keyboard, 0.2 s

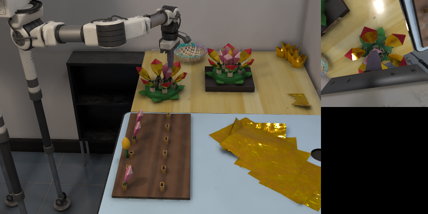R 21 802 1605, 0 100 1, -39 1 -92, 0. Base. Camera 942, -1 54 84, 100 3 0

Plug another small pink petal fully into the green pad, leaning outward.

> f7
